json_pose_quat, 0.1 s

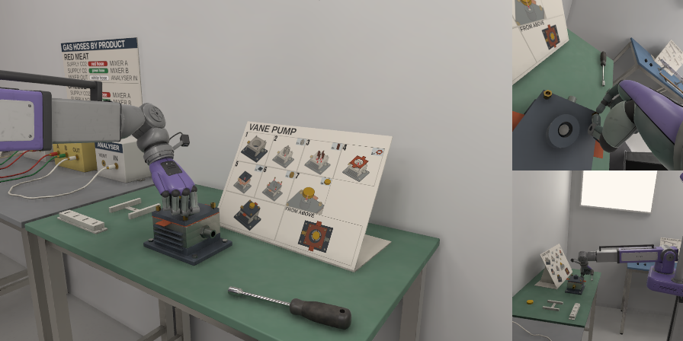R 651 61 914, 4 4 -100, -5 -100 -4, 0, tips 19 38 105, 20 55 103, 7 33 70, -8 29 65, -17 31 57. Base. Camera 194 -651 1235, 67 70 -25, 72 -69 -1
{"arm": {"position": [0.651, 0.061, 0.914], "rotation": [0.021, -0.999, 0.027, -0.021], "gripper": 0.000, "thumb": [0.019, 0.038, 0.105], "index": [0.020, 0.055, 0.103], "middle": [0.007, 0.033, 0.070], "ring": [-0.008, 0.029, 0.065], "little": [-0.017, 0.031, 0.057]}, "base": [0.000, 0.000, 0.000]}

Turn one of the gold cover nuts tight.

{"arm": {"position": [0.651, 0.063, 0.911], "rotation": [0.033, -0.949, 0.314, -0.015], "thumb": [0.021, 0.060, 0.086], "index": [0.024, 0.037, 0.089], "ring": [-0.008, 0.029, 0.063], "little": [-0.017, 0.031, 0.058]}}
